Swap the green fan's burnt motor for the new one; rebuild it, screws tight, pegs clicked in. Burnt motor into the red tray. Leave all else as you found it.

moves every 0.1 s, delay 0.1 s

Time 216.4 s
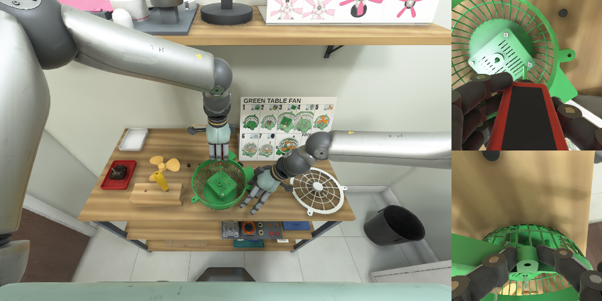C550 R527647327454588510479499402013t500484644i523586642m500515646r477578645e622552293 L497619350501600502499498600035t500526644i523478646m500473646r477474646e439512312 E500550

L500505501
L499504498
L499503498
L499503498
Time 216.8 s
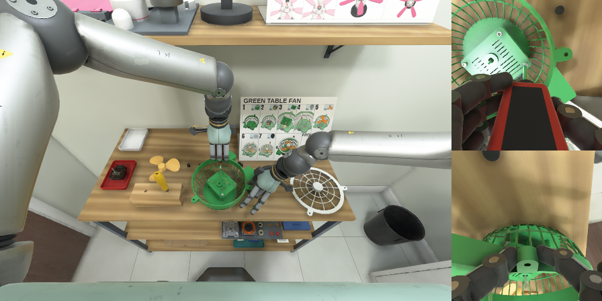C550 R526647327454588510479499402013t500484644i523586642m500515646r477578645e622552293 L497622351501600502500498600035t500526644i523478646m500473646r477474646e440514313 E500550

L499503498
L499504498
L499505499
hold
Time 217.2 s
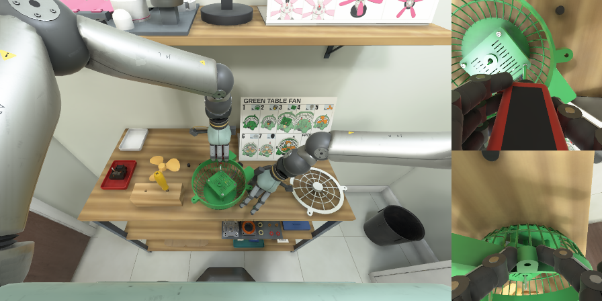C550 R527648327454588510479500402013t500484644i523586642m500515646r477578645e622552293 L497623352501600502500498600035t500526644i523478646m500473646r477474646e441515313 E500550

hold
hold
hold
hold
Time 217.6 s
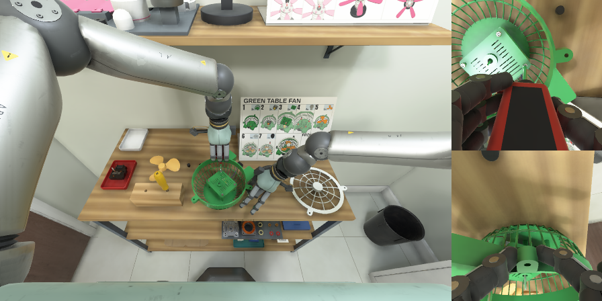C550 R526648327454588510479499402013t500484644i523586642m500515646r477578645e622552294 L497623352501600502500498600035t500526644i523478646m500473646r477474646e441515313 E500550

hold
Rt500527486m500457469
hold
L499505498
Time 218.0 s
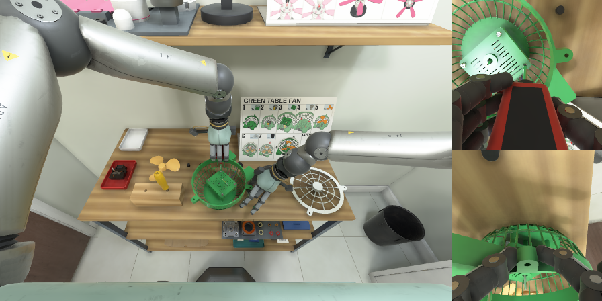C550 R526647327454588510479499402013t500484644i523586642m500515646r477578645e622552294 L497623352501600502500498600035t500526644i523478646m500473646r477474646e441515313 E500550

hold
hold
hold
hold
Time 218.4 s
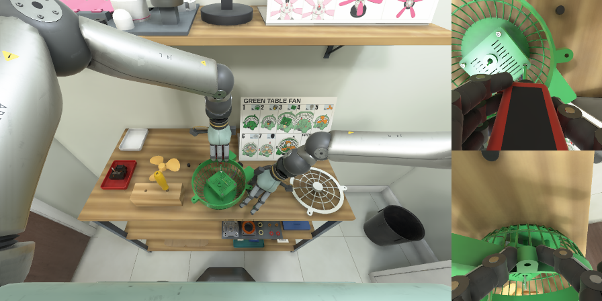C550 R527647327454588510479499402013t500484644i523586642m500515646r477578645e622552294 L497623352501600502500498600035t500526644i523478646m500473646r477474646e441515313 E500550

L499505498
hold
hold
hold
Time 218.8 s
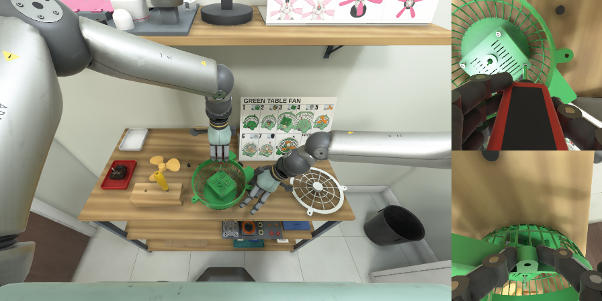C550 R527647327454588510479499402013t500484644i523586642m500515646r477578645e622552294 L497623352501600502500498600035t500526644i523478646m500473646r477474646e441515313 E500550

L499505498
hold
hold
L499505498
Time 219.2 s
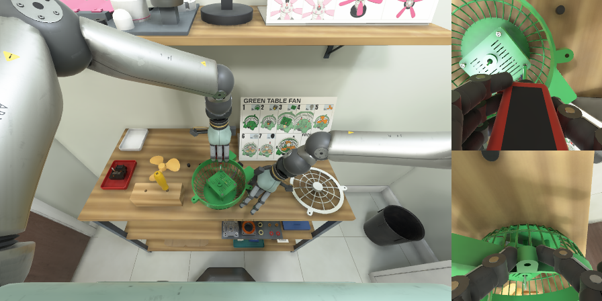C550 R527647327454588510479499402013t500484644i523586642m500515646r477578645e622552294 L497623352501600502500498600035t500526644i523478646m500473646r477474646e441515313 E500550

hold
L498506498
hold
hold
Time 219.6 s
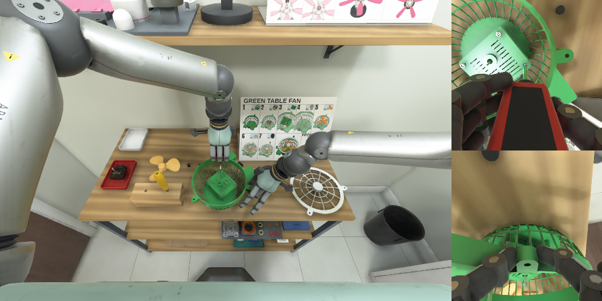C550 R527647327454588510479499402013t500484644i523586642m500515646r477578645e622552294 L497623352501600502500498600035t500526644i523478646m500473646r477474646e441515313 E500550

hold
L499506498
hold
hold
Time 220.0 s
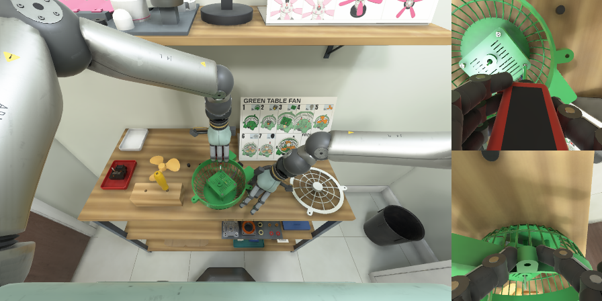C550 R527647327454588510479499402013t500484644i523586642m500515646r477578645e622552294 L497624352501600502500498600035t500526644i523478646m500473646r477474646e441515314 E500550

hold
hold
hold
hold
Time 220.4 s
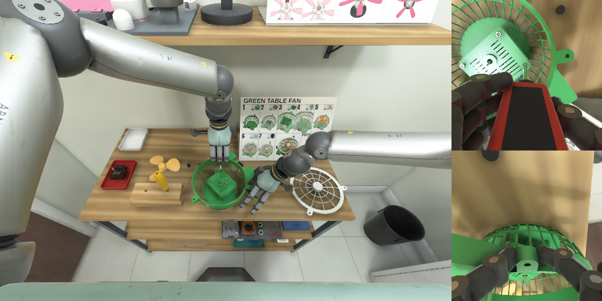C550 R527647327454588510479499402013t500484644i523586642m500515646r477578645e622552294 L497624352501600502500498600035t500526644i523478646m500473646r477474646e441516314 E500550

hold
hold
L499504498500501500500
hold
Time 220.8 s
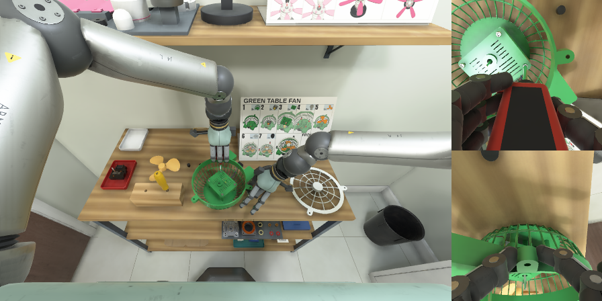C550 R526647327454588510479499402013t500484644i523586642m500515646r477578645e622552294 L497624352501600502499498600035t500526644i523478646m500473646r477474646e441516314 E500550

hold
hold
L499504498
hold
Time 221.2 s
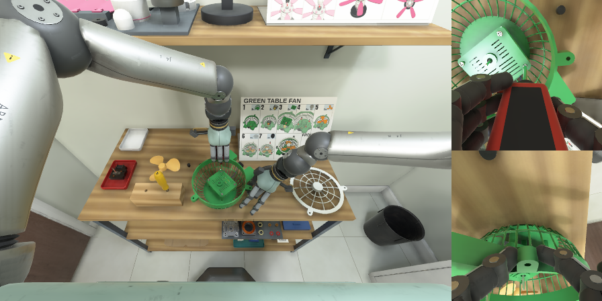C550 R526647327454588509479499402013t500484644i523586642m500515646r477578645e622552294 L497624352501600503498497600035t500526644i523478646m500473646r477474646e441516314 E500550

hold
L499503497500498501500
L499502497500492501500
Rt500526487m500456468 L499501498499491500500
L499499498499492500500
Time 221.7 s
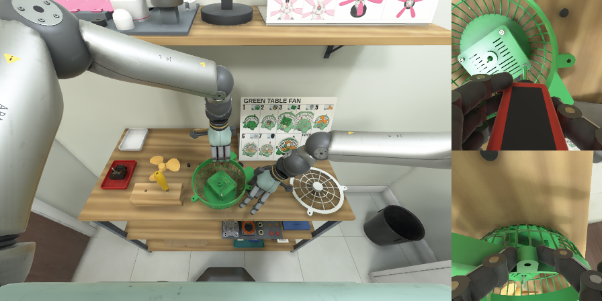C550 R526647327454588510478499402013t500484644i523586642m500515646r477578645e622552293 L497624352501600502488498599035t500526644i523478646m500473646r477474646e440516314 E500550

L499497498500495500500
L499494498500498500500
L499489498
L498486497
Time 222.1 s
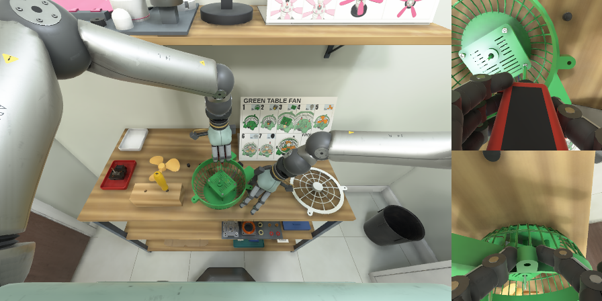C550 R527647327454588510478499402013t500484644i523586642m500514646r477578645e622552293 L497623352501600502483498599035t500526644i523478646m500473646r477474646e440516313 E500550

L495485493500502500500
L489486487500504500500
L480491477500508500500
L474497469500510500500e473489492
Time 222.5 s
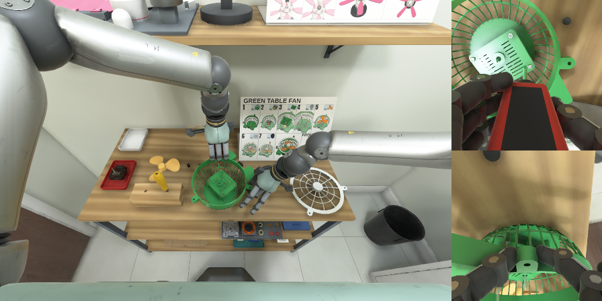C550 R526647327454588510478499402013t500484644i523586642m500514646r477578645e622552293 L494617348501600502488498599035t500526644i523478646m500473646r477474646e436512312 E500550

L476501471500509500500e477492493
L483503478499507500500e485497496
L492502489499504500500
hold
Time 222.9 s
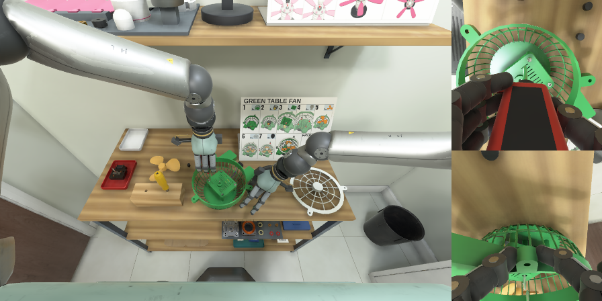C550 R527648327454588510478500402013t500484644i523586642m500514646r477578645e622552293 L486619338501600502500498600035t500526644i523478646m500473646r477474646e426509309 E500550

L500498499
hold
L498499499
L495502503
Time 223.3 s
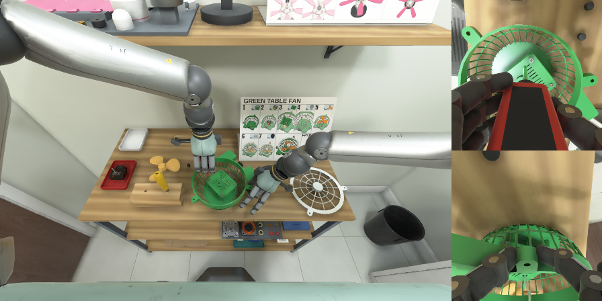C550 R526648327454588510478499402013t500484644i523586642m500514646r477578645e622552293 L486619337501600502500498600035t500526644i523478646m500473646r477474646e426509309 E500550

L493504507
L495505506501501500500
L498505502
L499504498
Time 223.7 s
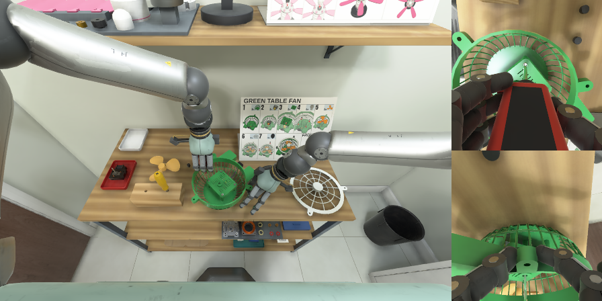C550 R527648327454588510478499402013t500484644i523586642m500514646r477578645e622552293 L484621340501600502501498600035t500526644i523478646m500473646r477474646e425510309 E500550

L499503498
L499503498
L499503499
L499504499
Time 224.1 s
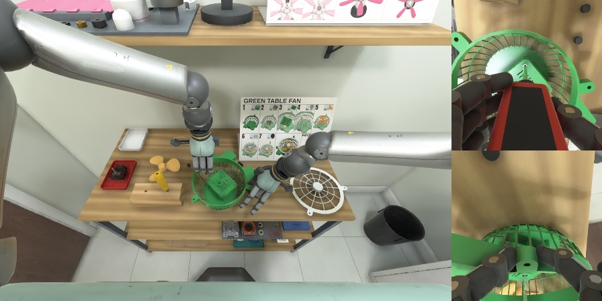C550 R527648327454588510478500402013t500484644i523586642m500514646r477578645e622552293 L484623340501600502501497600035t500526644i523478646m500473646r477474646e425512310 E500550

L499505499
hold
hold
hold
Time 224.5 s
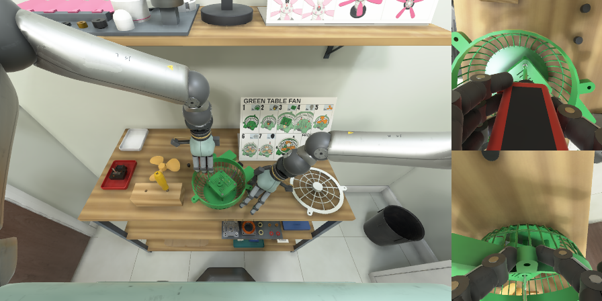C550 R526648327454588510478500402013t500484644i523586642m500514646r477578645e622552294 L484623341501600502501498600035t500526644i523478646m500473646r477474646e426512310 E500550

hold
hold
hold
hold
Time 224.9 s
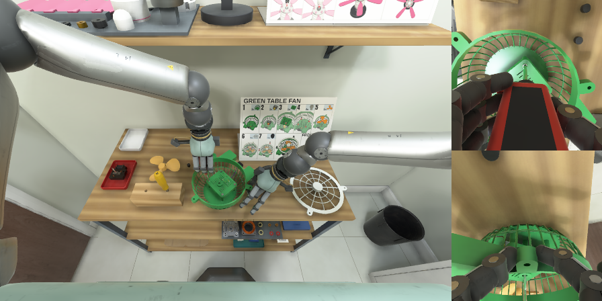C550 R527648327454588510478500402013t500484644i523586642m500514646r477578645e622552294 L484623341501600502501498600035t500526644i523478646m500473646r477474646e426512310 E500550

hold
L499505498
hold
hold
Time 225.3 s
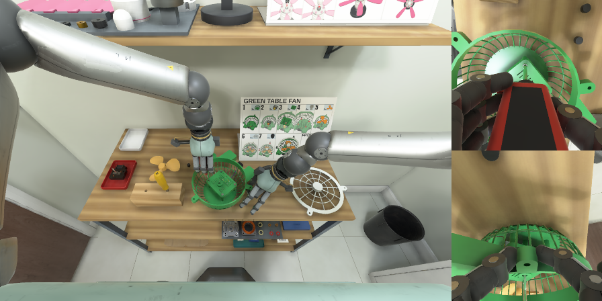C550 R527648327454588510478500402013t500484644i523586642m500514646r477578645e622552294 L484623340501600502501498600035t500526644i523478646m500473646r477474646e426512310 E500550

hold
L498505499
hold
hold
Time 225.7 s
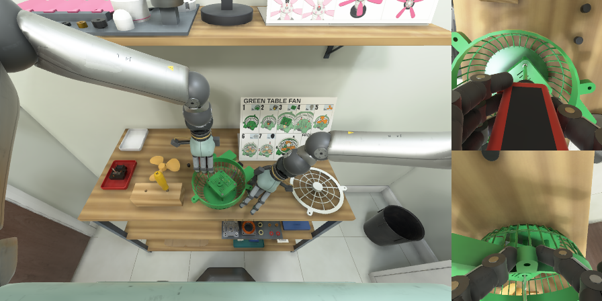C550 R527648327454588510478500402013t500484644i523586642m500514646r477578645e622552294 L484623341501600502501498600035t500526644i523478646m500473646r477474646e426512311 E500550

L499505498
hold
hold
L498505499
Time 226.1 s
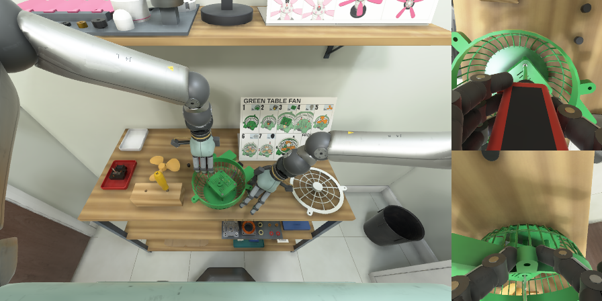C550 R527648327454588510478500402013t500484644i523586642m500514646r477578645e622552294 L484623340501600502501498600035t500526644i523478646m500473646r477474646e426512311 E500550

hold
Lt500458477i500523491
L499506498
hold
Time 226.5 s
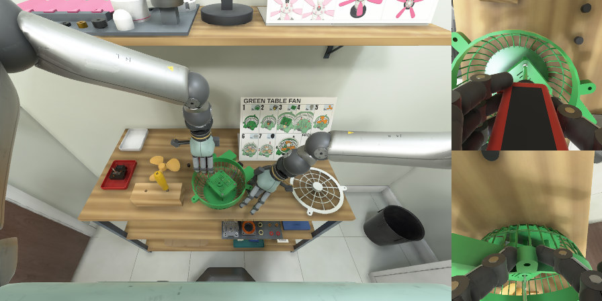C550 R527648327454588510478500402013t500484644i523586642m500514646r477578645e622552294 L484624341501600502501498600035t500526644i523478646m500473646r477474646e426512311 E500550

hold
Lt500457475m500525492r500525491
hold
hold
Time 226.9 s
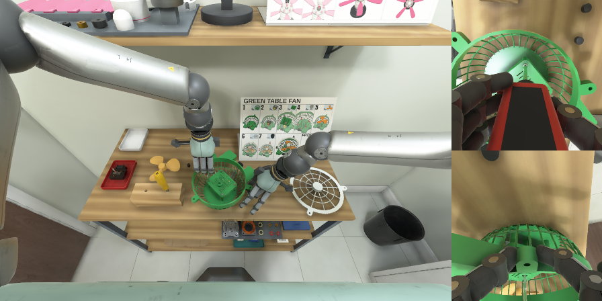C550 R527648327454588510478500402013t500484644i523586642m500514646r477578645e622552294 L484624340501600502501498600035t500526644i523478646m500473646r477474646e426513311 E500550

L498505499
hold
hold
hold
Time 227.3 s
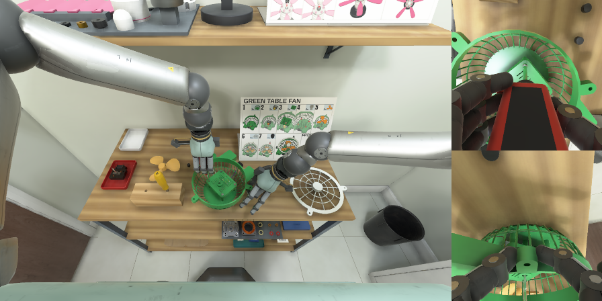C550 R527648327454588510478500402013t500484644i523586642m500514646r477578645e622552294 L484624341501600502501498600035t500526644i523478646m500473646r477474646e426513311 E500550

L499505498
Rm500456467
hold
hold
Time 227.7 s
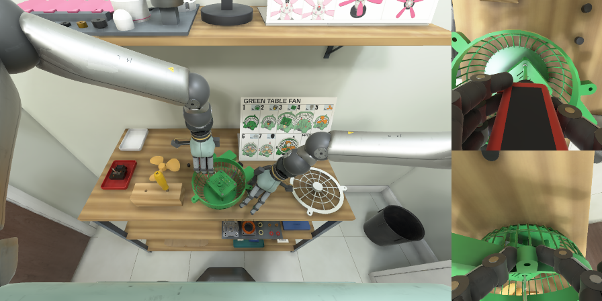C550 R527648327454588510478500402013t500484644i523586642m500514646r477578645e622552294 L484624341501600502501498600035t500526644i523478646m500473646r477474646e426513311 E500550

hold
hold
hold
hold
L499503498500496501500
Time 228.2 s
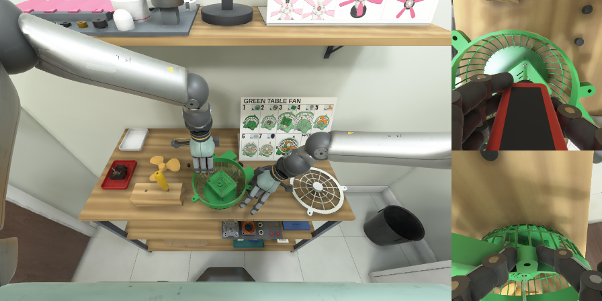C550 R527648327454588510478500402013t500484644i523586642m500514646r477578645e622552294 L484624341501600503499497600035t500526644i523479646m500473646r477474646e425513311 E500550

L499502498500491501500
L500500499500490500500
L499499499500492500500
L499496498500495500500
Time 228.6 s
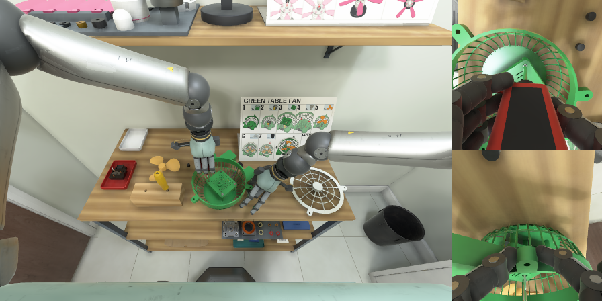C550 R527648327454588510478500402013t500484644i523586642m500514646r477578645e622552293 L484624340501600502488498599035t500526644i523479646m500473646r477474646e425514311 E500550

L499492498
L499486498
L501483497500501500500
L510481489500503500500
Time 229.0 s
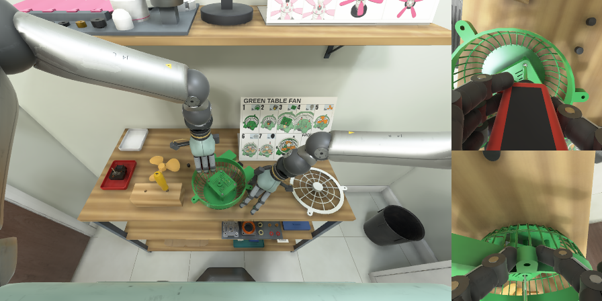C550 R527647327454588510478500402013t500484644i523586642m500514646r477578645e622552293 L484620340500600502483498599035t500526644i523479646m500473646r477474646e424511309 E500550

L520482480500506500500e515487497
L531489471500509500500e523490499
L534499468500510500500e527498503
L528507473500508500500e525504505
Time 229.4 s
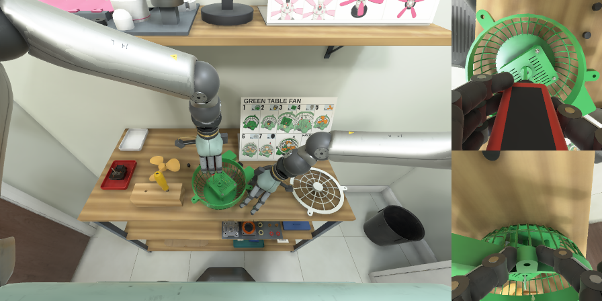C550 R527647327454588510478500402013t500484644i523586642m500514646r477578645e622552293 L492615333500600502492498600035t500526644i523479646m500473646r477474646e430507308 E500550

L519510481500506500500
L509507490
hold
hold
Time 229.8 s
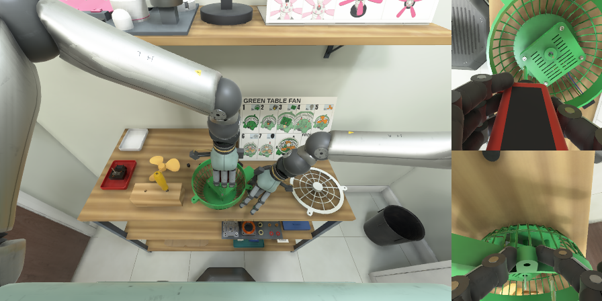C550 R526647327454588510479499402013t500484644i523586642m500514646r477578645e622552293 L501619324500600502501498600035t500526644i523479646m500473646r477474646e437509310 E500550

hold
L494501498
L490504497500501500500
L492505498
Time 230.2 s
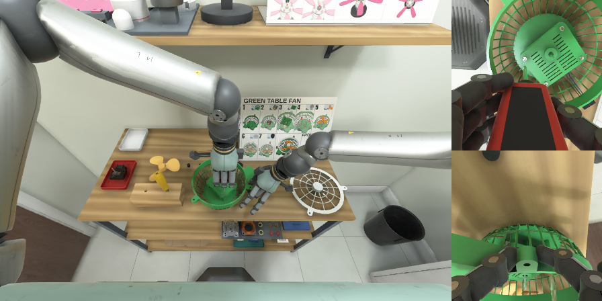C550 R526647327454588510478500402013t500484644i523586642m500514646r477578645e622552293 L500620324500600502501498600035t500526644i523479646m500473646r477474646e436509310 E500550

L496505499
L499504499
L499504499
L499503499
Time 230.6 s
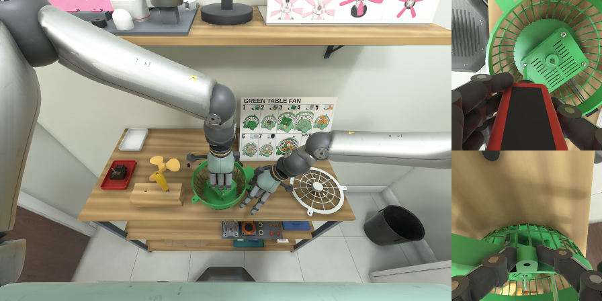C550 R527647327454588510478500402013t500484644i523586642m500514646r477578645e622552293 L499622324500600502502498600035t500526644i523479646m500473646r477474646e436511311 E500550

L499503498
L499504498
L499505499
hold
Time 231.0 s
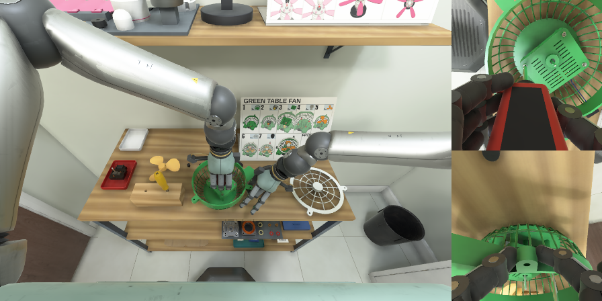C550 R527648327454588510478500402013t500484645i523586642m500514646r477578645e622552294 L499623324500600502502498600035t500526644i523479646m500473646r477474646e436511312 E500550

hold
hold
hold
hold
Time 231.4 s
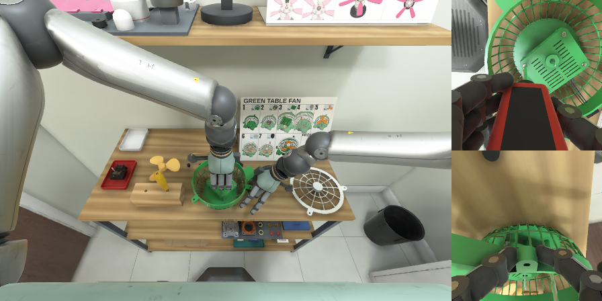C550 R527648327454588510478500402013t500484645i523586642m500514646r477578645e622552294 L499623325500600502502498600035t500526644i523479646m500473646r477474646e436511312 E500550

hold
hold
hold
hold
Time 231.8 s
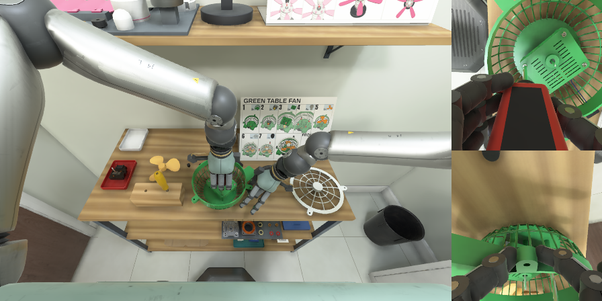C550 R527648327454588510478500402013t500484645i523586642m500514646r477578645e622552294 L499623325500600502502498600035t500526644i523479646m500473646r477474646e436511312 E500550

L498505498
hold
hold
hold
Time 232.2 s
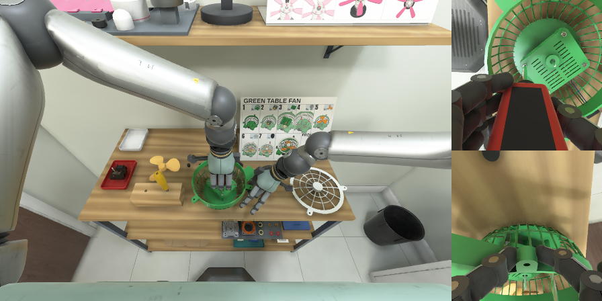C550 R527648327454588510478500402013t500484645i523586642m500514646r477578645e622552294 L499623324500600502502498600035t500526644i523479646m500473646r477474646e436512312 E500550

hold
hold
L499505499
hold
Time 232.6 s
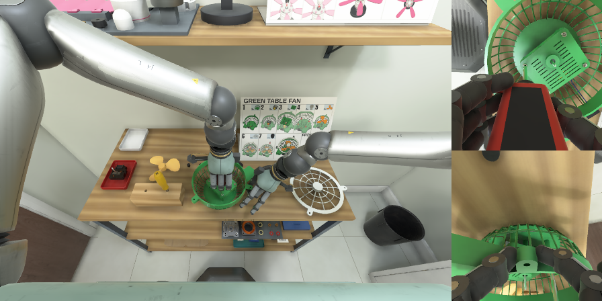C550 R527648327454588510478500402013t500484645i523586642m500514646r477578645e622552294 L499623324500600502502498600035t500526644i523479646m500473646r477474646e436512312 E500550

hold
L498505498
hold
hold
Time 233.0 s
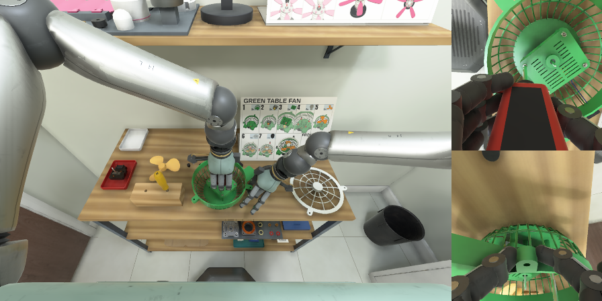C550 R527648327454588510478500402013t500484645i523586642m500514646r477578645e622552294 L499623325500600502502498600035t500526644i523479646m500473646r477474646e436512312 E500550

hold
L499505499
hold
L498505498
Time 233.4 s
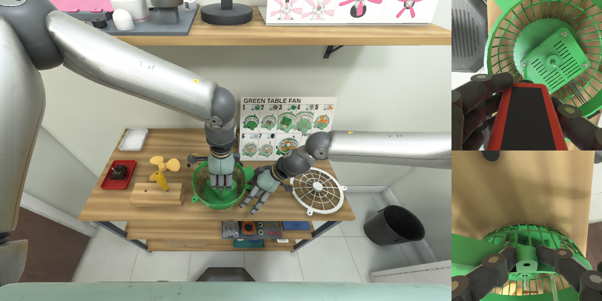C550 R527648327454588510478500402013t500484645i523586642m500514646r477578645e622552294 L499624325500600502501498600035t500526644i523479646m500473646r477474646e436512312 E500550

hold
hold
L499505499
hold
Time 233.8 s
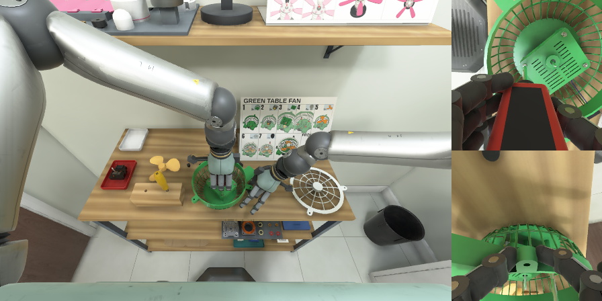C550 R527648327454588510478500402013t500484645i523586642m500514646r477578645e622552294 L499624324500600502502498600035t500526644i523479646m500473646r477474646e436512312 E500550

L498505498
hold
hold
hold
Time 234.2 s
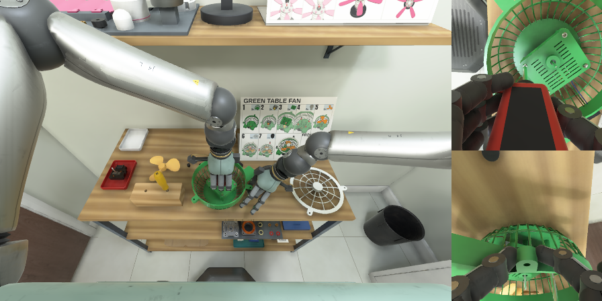C550 R526648327454588510478500402013t500484645i523586642m500514646r477578645e622552294 L499624324500600502501498600035t500526644i523479646m500473646r477474646e436512312 E500550

hold
hold
hold
L500504498i500516493
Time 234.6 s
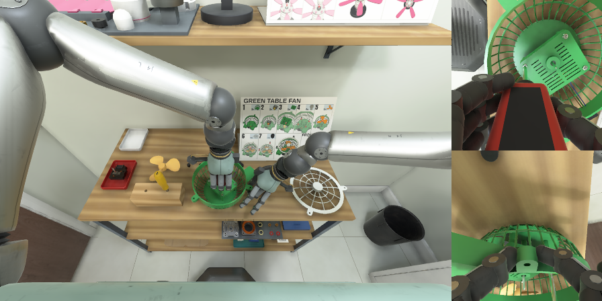C550 R527648327454588510479499402013t500484644i523586642m500514646r477578645e622552294 L499624325500600503500497600035t500525644i523482645m500473646r477474646e436512312 E500550

hold
hold
Rt500520491m500464477 L500503498499497500500
Rt500507497m500486494 L500502498499492500500
Rt500499500m500500501 L499501497500491500500
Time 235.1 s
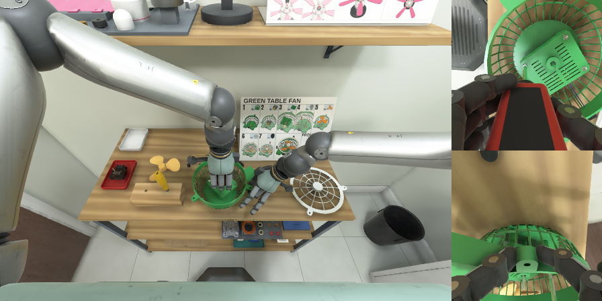C550 R527648327454588510478500402013t500484644i523586642m500514646r477578645e622552294 L499624325500600502494498600035t500525644i523483645m500473646r477474646e436513312 E500550

Rm500501500 L499499497500492500500
Rt500499500 L499497498499495499500
Rt500499500m500499499 L499494498499498499500
Rt500497500m500501499 L500489498
